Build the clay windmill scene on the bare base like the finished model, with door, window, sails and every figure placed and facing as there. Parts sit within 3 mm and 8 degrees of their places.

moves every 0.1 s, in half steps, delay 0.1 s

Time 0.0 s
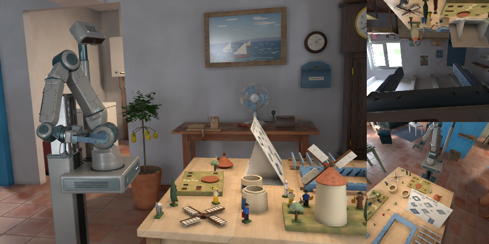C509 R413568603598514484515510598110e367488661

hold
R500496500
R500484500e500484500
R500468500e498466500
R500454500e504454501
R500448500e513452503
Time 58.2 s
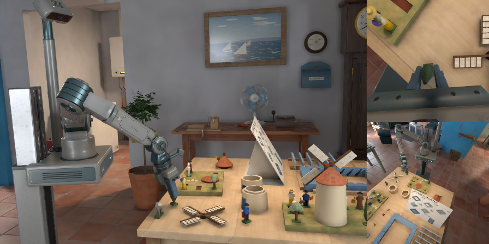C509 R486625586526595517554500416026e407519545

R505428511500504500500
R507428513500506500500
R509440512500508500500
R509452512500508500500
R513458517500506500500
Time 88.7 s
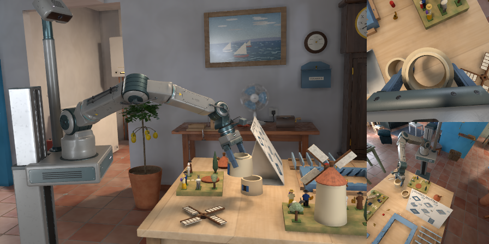C509 R554597593535591476442501419095e455516581

R439498617500522500500e513474544
R439498617500520502500e517488541
R441502616500520502500
R444506611500518500500
R452514597500514500500
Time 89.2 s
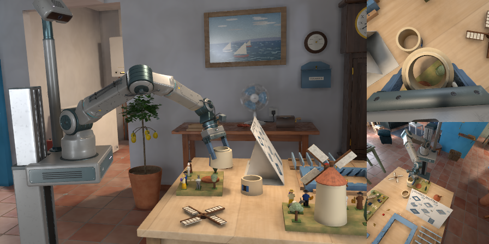C509 R539596624529590469427500432095e458509593

R461522576500512502500
R477526547500508502500
R486528528500504500500e517528510
R491540515500504500500e519546495
R494550510500504500500
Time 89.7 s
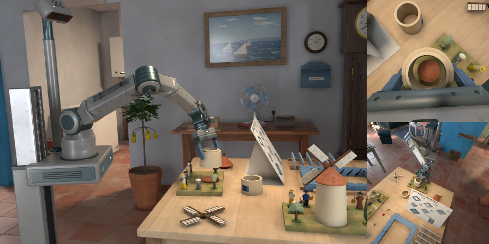C509 R531602643526590466421500439095e464511603

R498548507
R499536504
R498518500
hold
R500498500
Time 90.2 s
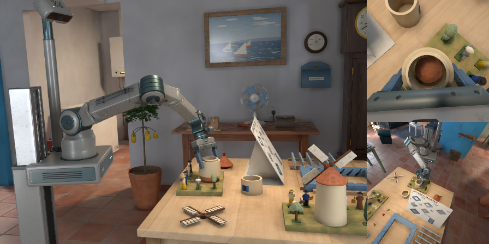C509 R530613644526590466420500440095e467520603

hold
R500500500
R500510500502500500500
R498522499
R500526498502500500500
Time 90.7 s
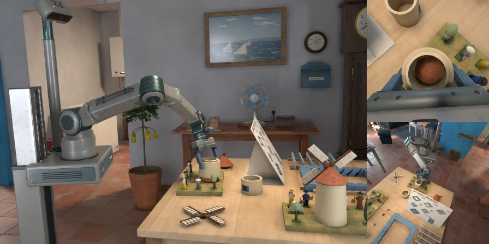C509 R530614644526591466420501440095e468520603

R498522500
R498516500
R500514500
hold
hold
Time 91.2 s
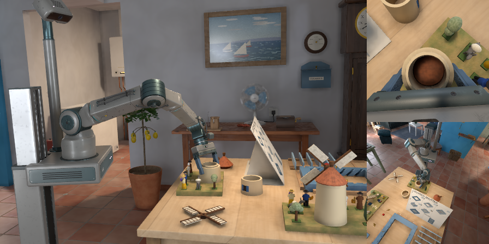C509 R530620644526591467420501440095e469524603

hold
R498502500500500500515
hold
hold
R500500500
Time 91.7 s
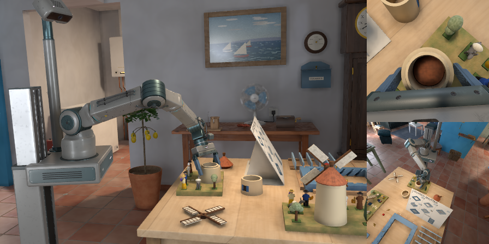C509 R530621644526591467420501440110e469524603

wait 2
R499486502
R495470503
R493452506
R495444505
R511456493500496500500
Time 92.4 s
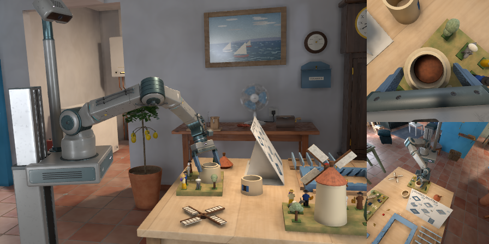C509 R529615645526591467420502440110e467521602

R531472478500488500500
R559490456500474500500
R578500443500458500500
R592508431500444500500
R597510428500436498500
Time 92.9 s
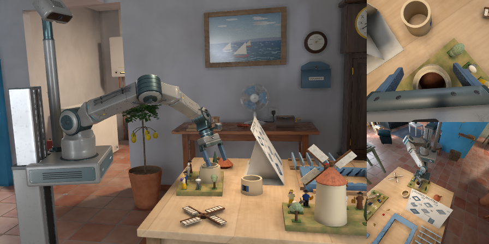C509 R540609637531591472432501426110e465520597

R598512430501434498500
R594512433501436498500
R582514440499450496500
R564514453499464496500
R541518473500480498500e509534504
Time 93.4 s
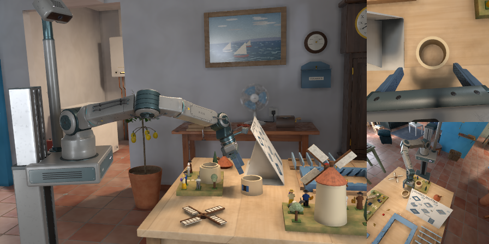C509 R563612618541591492480500402110e464533586

R522520488500492500500e509516512
R508514498e505500511
Re501498504
hold
hold
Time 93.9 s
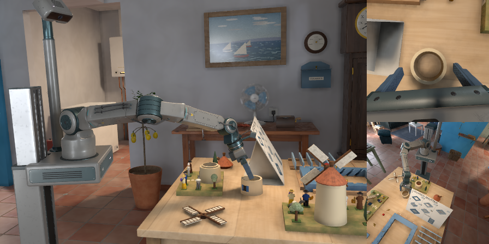C509 R569616614542591496490500401110e466538587

R502512500
R505526497500498498500
R510546498
R512556499
R510550499
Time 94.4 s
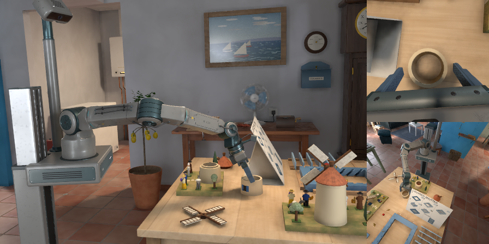C509 R570621613542590496490500400110e467541588

R508532498e508514515
R504514499
hold
hold
R500500498500502500460
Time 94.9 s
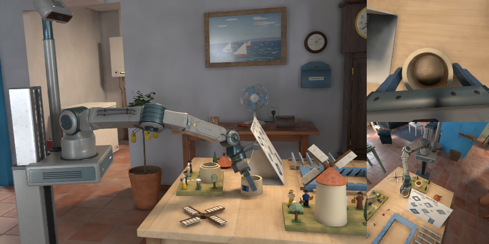C509 R572629614543590496491500400110e468546591

R500500500500502500460
R500500500500500500460
R500500500500500500490
R500500500500500500490
R500500500500500500490
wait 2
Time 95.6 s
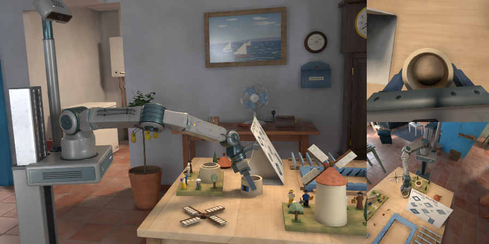C509 R572629613543590496490500401090e468546591

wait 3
R500486500
R500468500
R497442503500506500500
R489428507500512500500
R487430507500514500500
R487444507500514500500
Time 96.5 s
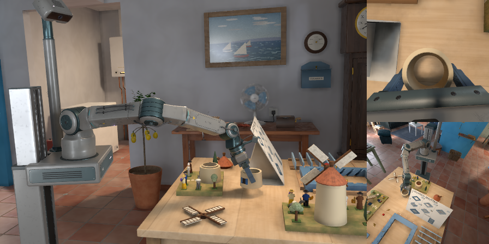C509 R571619614542590494486500401090e467539590

R488454509500516500500
R483458513500518500500
R463454526500524502500
R442450539500534502500
R421452553498544500500
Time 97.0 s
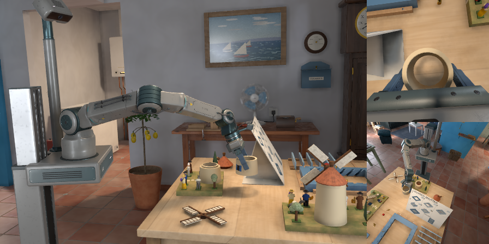C509 R566606618541590487469501405090e465527592

R405460563498550500500
R397470567499552502500e489448530
R398474569500550502500e494466526
R408480562500542502500
R421486555500532500500
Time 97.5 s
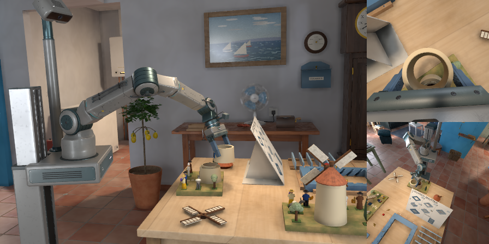C509 R543596634532590471432501427090e462511599

R442498539500520502500
R465508525500512502500
R485518512
R493524506
R498516500
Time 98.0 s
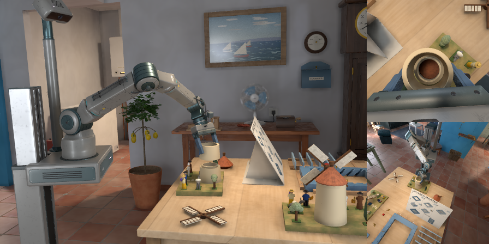C509 R530596644526590466420501440090e462507604

hold
hold
R500498500
R500500500
R502510500
R504520499498500499500
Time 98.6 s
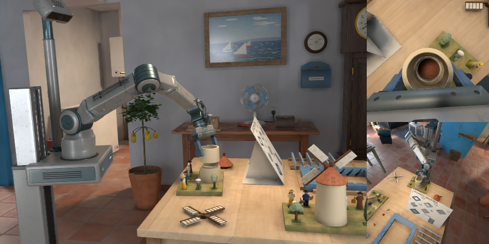C509 R530599644526591466420501440090e463509604

R504526499
R500522500e510526491
R498518500e509528485
R500514500e507526488
R500506500e502512493
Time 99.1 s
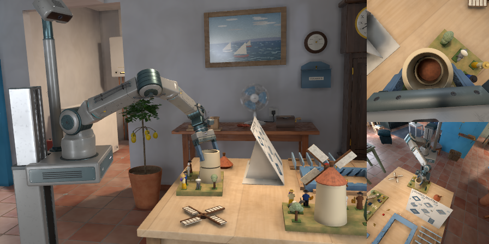C509 R530605644526590465420500440090e465514603

hold
hold
R500502500500500500520
hold
hold
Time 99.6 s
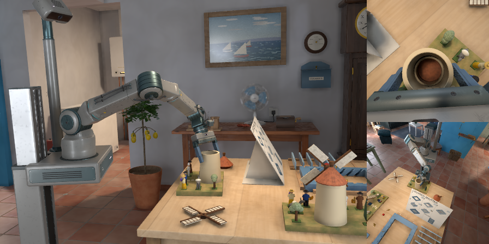C509 R530606644527590466420501440110e466516602

hold
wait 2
R499486502
R495468505
R492442508
R490424511
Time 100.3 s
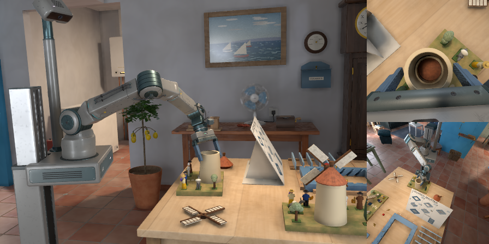C509 R530603645527590466420501440110e465514602

R494412510
R497414505
R498434500
R500458498
R500480500
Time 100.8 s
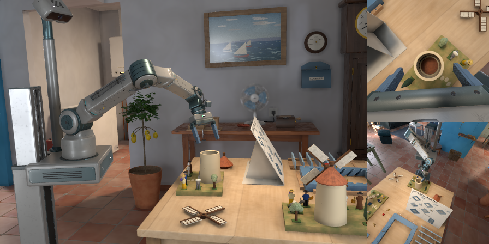C509 R528582646527590466420501440110e459503602

hold
hold
hold
B501500501
B506500509
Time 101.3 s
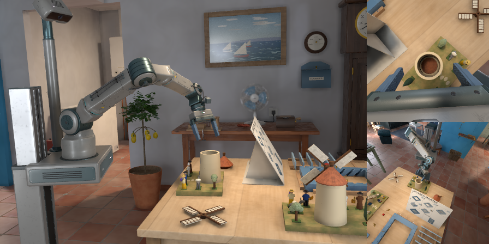C509 R528580646527590466420501440110e459502603

B515500524
R502502501 B526501544
R503502505 B536502560
B542503570
B545503573
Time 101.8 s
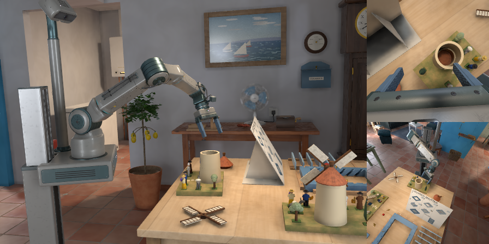C509 R537580668531590469428501430110e471502613

R500500500 B544504572
B541503567
B535503556
B526502541
R499498496 B515501524
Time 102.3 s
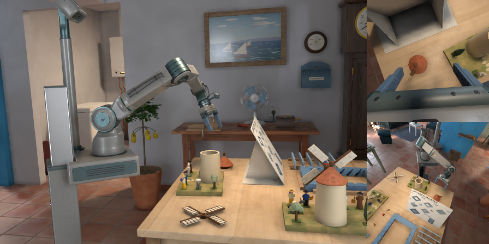C509 R545580710537590477447501415110e494502642

B505501508
R500498494 B498501506
B495501515
B492501529
R497498505 B490501542
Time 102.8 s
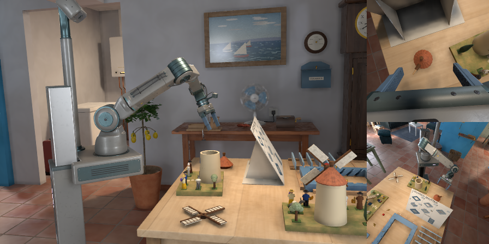C509 R542580717538590479451501413110e496502648

R497498503 B488501552
R496498501 B486500560
R498500500 B483500566
B481500573
B480499579
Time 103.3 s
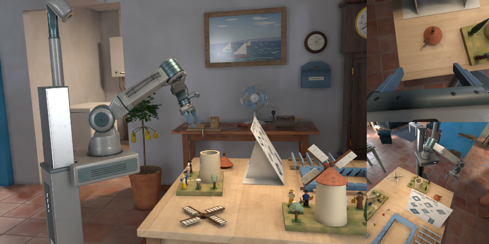C509 R517580740541590487469501405110e487502662

R500500500 B480499585
B479499587
B478499587
R500500500 B478499587
B479499586
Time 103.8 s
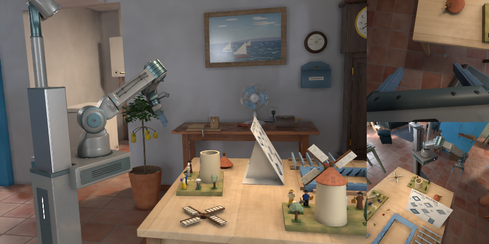C509 R473580763544590500498501400110e467502680

R500500500 B480499583
B481499578
B482499571
B484499563
R502500500 B487499554
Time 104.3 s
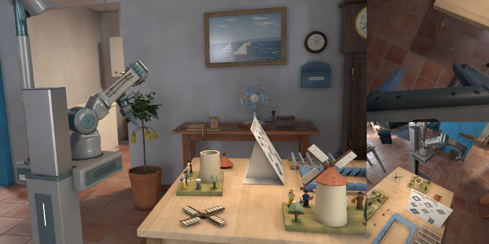C509 R428580772542590511525501403110e444502691

B489499544
B491500532
R502500500 B494500521
R504500499 B497500510
R504500501
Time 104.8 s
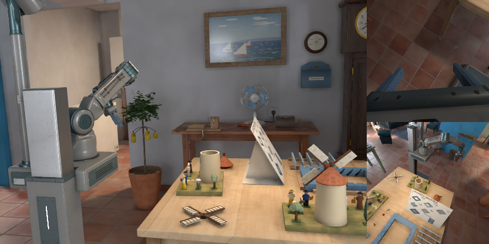C509 R406580773540590517537501407110e431502694

hold
R500500500
hold
hold
hold
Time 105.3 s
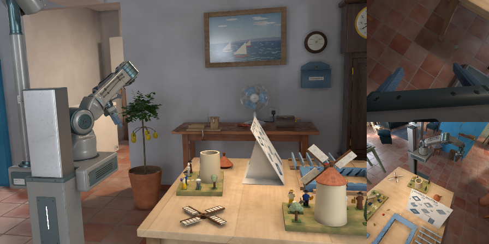C509 R407580773540590517537501407110e431502694

hold
hold
R513502495500500500460
R530506488500500500460
R557510479500502500460
R579512472501504498460
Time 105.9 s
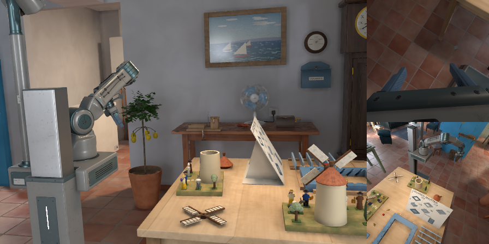C509 R410580771540590517537501407080e433502692

R600516464501504498460
R613520459501504498460
R619522456500504498500
R619520456500504498500
R619520458501504498500
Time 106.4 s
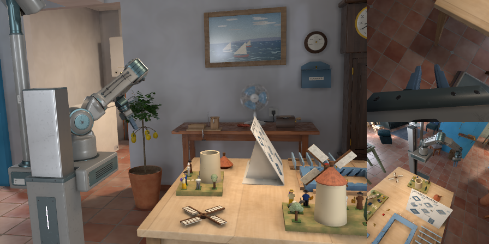C509 R436585762543589516534501406028e445500679

R621520457501506498500
R619520456501506498500
R619520456501506496500
R619520456501506496500
R619520458501506496500
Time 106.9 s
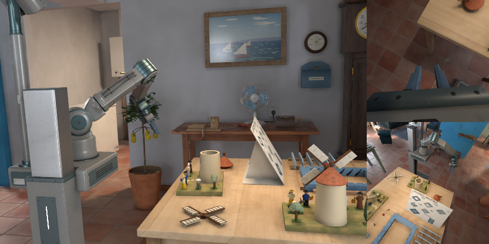C509 R468590749546588514529500404028e457502663

R621520457
R619520458501504498500
R621522457501506496500
R619520458501506496500
R619520458501506496500
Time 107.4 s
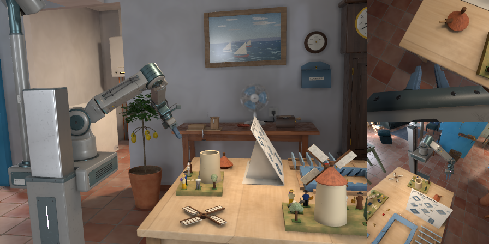C509 R500596737549586513525500403028e465508651

R621520457503506495500
R619520458
R619520458501504498500
R618520460501504496500
R610520462501504496500
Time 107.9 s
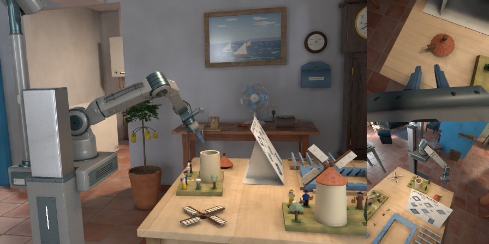C509 R532601725551585511520500402028e472518643

R591518469
R570516476500502498500
R542516487
R520518497
R506512500
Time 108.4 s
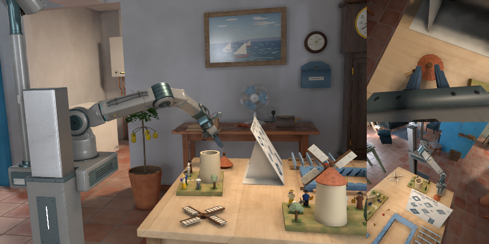C509 R553606716553584509518500402028e475529642

hold
hold
hold
hold
R506510499502502500500
R510522498
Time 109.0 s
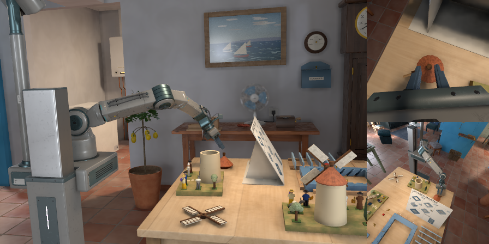C509 R554608716553584509518500402028e475531643

R514536499
R515542500
R511538501
R509526502
R504512501500502498500
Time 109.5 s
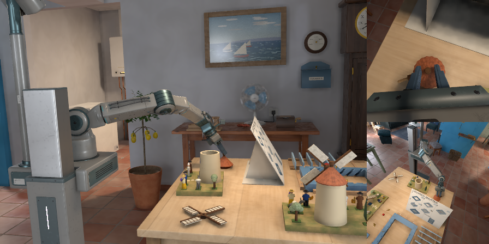C509 R557617716553584510517500401028e476537645

hold
R498500500500500500500
R500500498500500500472
hold
R500500500
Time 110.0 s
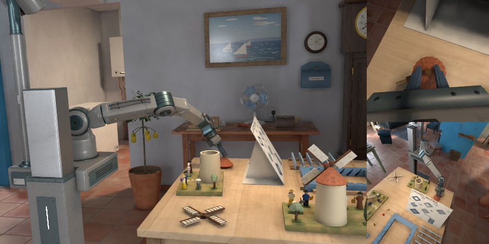C509 R558618716554584509517500401015e476539646

hold
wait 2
R500486500
R500470500
R499444494502494500500
R495420489500488500500
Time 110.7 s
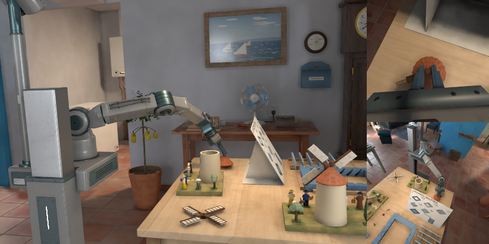C509 R558616716554584509516500401015e476537645

R490400478500480500500
R484390471500472500500
R479396450502466500500
R474408430502464500500
R467428411502462500500
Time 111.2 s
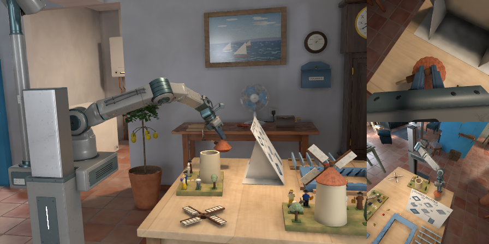C509 R555591709551584520536500407015e474521629

R461446403500458498500
R459462395500456498500
R458470391502458500500
R458474389502458500500
R458474389500460500500
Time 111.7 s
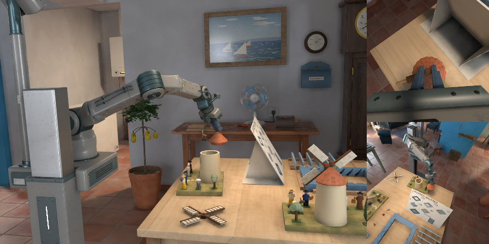C509 R544578684541583537567500426015e466515595

R458474389500462500500
R458476391502464500500e444514407
R462480400502470500500e446508425
R469486417500478500500e456512441
R478498444500486500500e467506461
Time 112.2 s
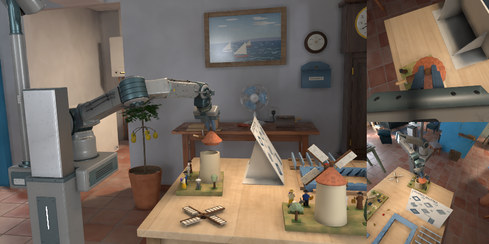C509 R533572655527583549588500452015e452519569

R487510464500492500500e479492481
R494520483e490494492
R497524495
R500518500
hold
